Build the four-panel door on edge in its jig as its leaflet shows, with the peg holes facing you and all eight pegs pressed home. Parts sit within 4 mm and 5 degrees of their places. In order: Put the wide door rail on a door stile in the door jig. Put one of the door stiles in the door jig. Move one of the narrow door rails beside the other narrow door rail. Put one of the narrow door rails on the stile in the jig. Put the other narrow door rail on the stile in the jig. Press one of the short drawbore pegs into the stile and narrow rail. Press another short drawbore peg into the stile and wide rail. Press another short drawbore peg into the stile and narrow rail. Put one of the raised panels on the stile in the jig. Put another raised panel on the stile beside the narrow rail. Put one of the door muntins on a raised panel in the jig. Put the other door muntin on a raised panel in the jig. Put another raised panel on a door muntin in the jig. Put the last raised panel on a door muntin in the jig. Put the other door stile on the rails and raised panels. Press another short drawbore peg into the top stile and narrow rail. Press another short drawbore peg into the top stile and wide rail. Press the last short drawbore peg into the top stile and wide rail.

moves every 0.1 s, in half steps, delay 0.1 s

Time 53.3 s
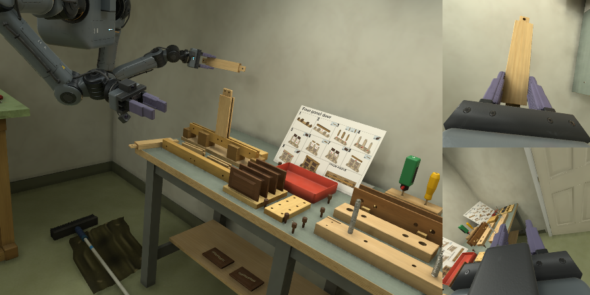C519 R466556490586512450449524417038e363499488 L500556751596513526491599486046e373583701

Le497484495
R500500500 L500498500
hold
hold
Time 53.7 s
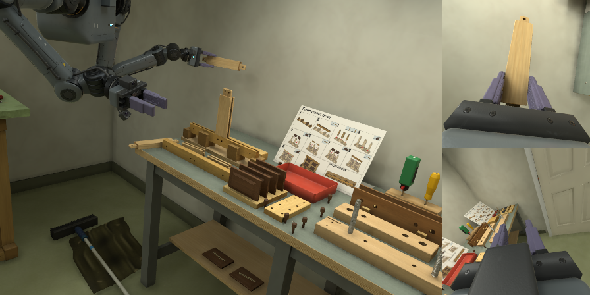C519 R466555490586512450449524417038e363498488 L500555750596513526491599486046e373581701

hold
B500499502
B501499508
B502497518
B502496528
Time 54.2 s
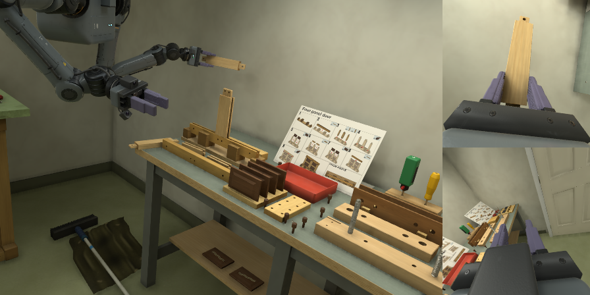C519 R469555491587512452450524417038e367498487 L499555752595513527491599486046e371581700

B502494538
B503493547
B504492556
B505491563
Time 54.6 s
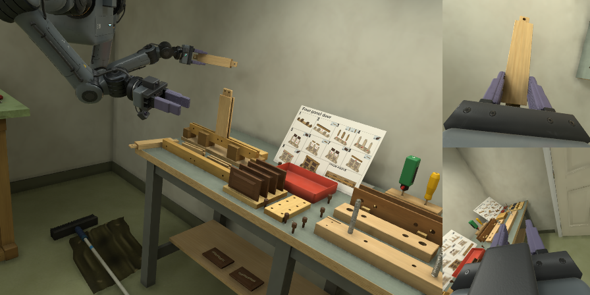C519 R487555502592512463461524411038e389498485 L483555765591513539493599485046e363581697

B506490568
B506490572
B506490576
B506489578
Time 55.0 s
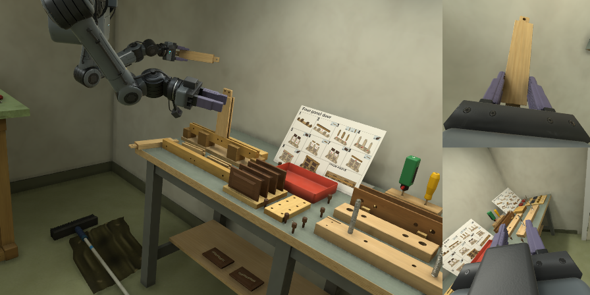C519 R515555526598512484481524405038e424498489 L455555782581513558496599484046e352581689

B506489578
B505489576
B505489573
B505490570
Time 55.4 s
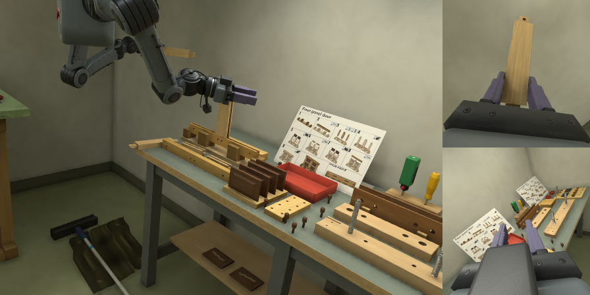C519 R539555559599512507504524403038e459498501 L420555793565513575500599484046e341581678

B505491564
B505492558
B504493550
B503494542
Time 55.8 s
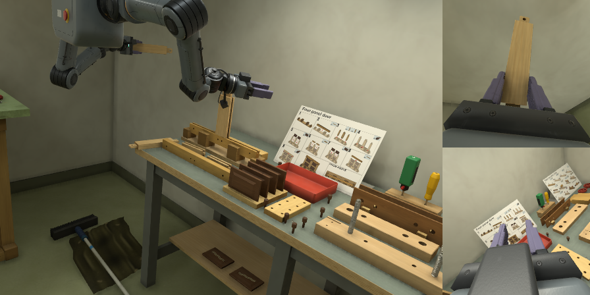C519 R552555589596512526523524406038e483498516 L390555796549513586503599484046e336581669

B502495532
B501497522
B501498511
hold
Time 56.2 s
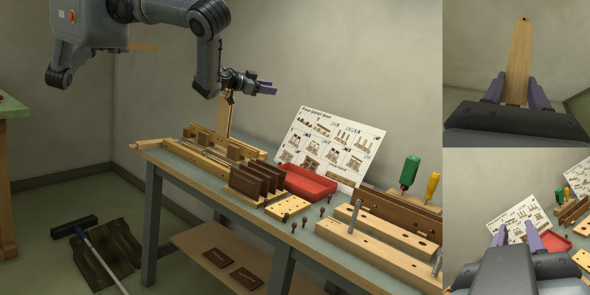C519 R556555603593512535531524408038e492498523 L376555795541513590505599484046e334581665

hold
hold
hold
hold
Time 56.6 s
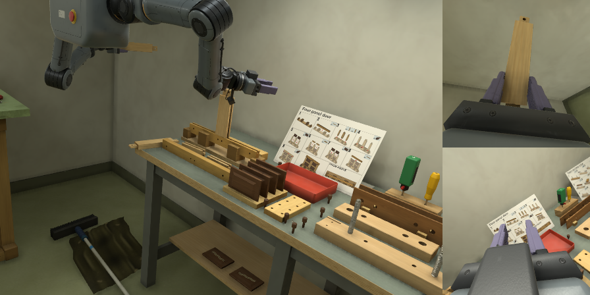C519 R556555603593512535531524408038e492498522 L376555795541513590505599484046e334581665

E498500
E483503
E456508
E423514
E393520
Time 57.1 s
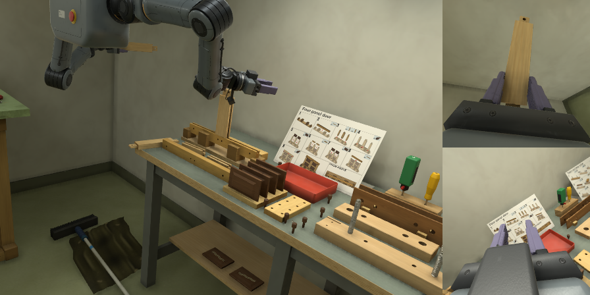C519 R556555603593512535531524408038e492498523 L376555795541513590505599484046e334581665

E372523
E363525
E369524
E388520
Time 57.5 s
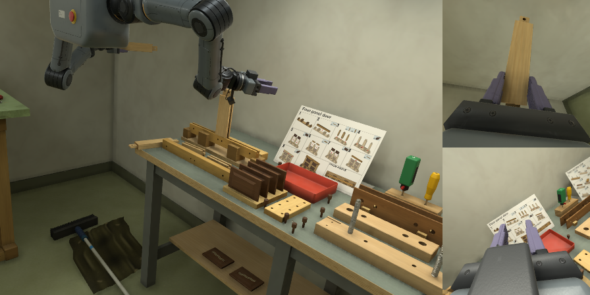C519 R556555603593512535531524408038e492498523 L376555795541513590505599484046e334581665

E419515
E454508
hold
hold
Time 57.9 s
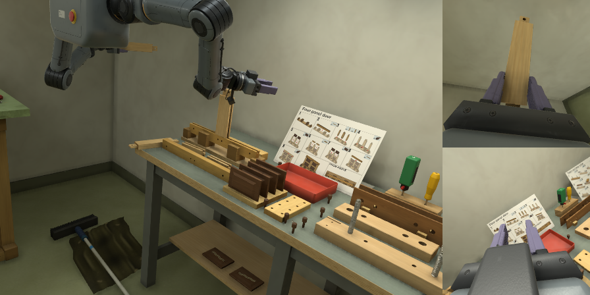C519 R556555603593512535531524408038e492498523 L376555795541513590505599484046e334581665

hold
hold
hold
hold
L514502480498506500500
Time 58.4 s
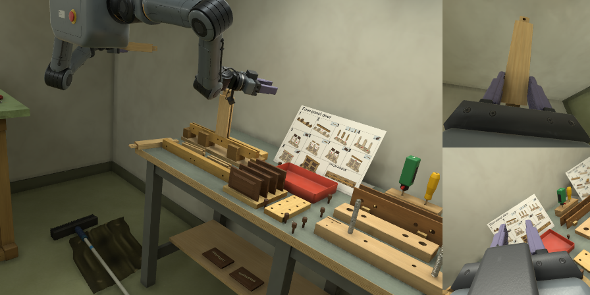C519 R556555603593512535531524408038e492498523 L376555795541513590505599484046e334581665

L534506458498514502500
L560512442497522506500
L582514434494528509500
L592516432496532511500
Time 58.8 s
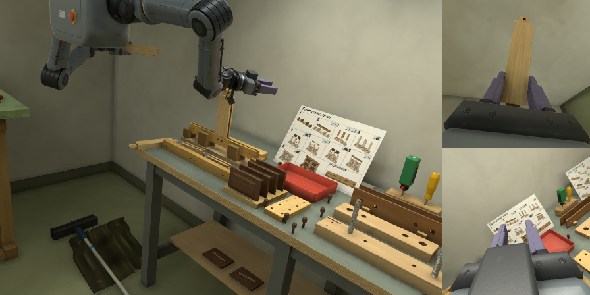C519 R556555603593512535531524408038e492498522 L389557783553518583497598481046e331580660

L594514430499534514500
L591514429501534516500
L588514431503534517500
L584516434505532519500
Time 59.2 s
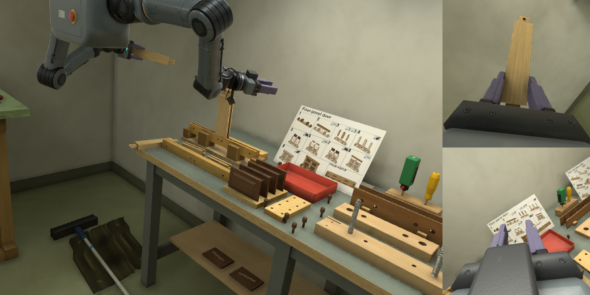C519 R556555603593512535531524408038e492498523 L409561767570525567480597484046e329579661

L581514438507532520500
L577512439508530520500
L574512441510528522500
L572514440512528523500
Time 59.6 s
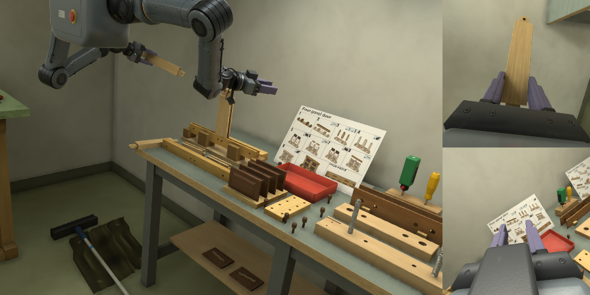C519 R556555603593512535531524408038e492498523 L426564753579534552462593497046e330580665

L570514444512526523500
L567514445514524525500
L567512447516524525500
L565512447516524523500
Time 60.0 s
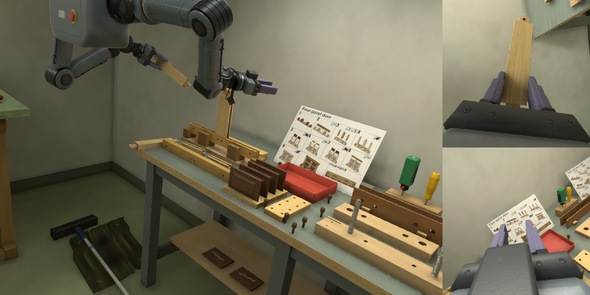C519 R556555603593512535531524408038e492498523 L441567741580544541446583515046e335581670

L562512451516522523500
L562512451518520524500
L560510452520518524500e513498549
L558510452520518526500e506492587
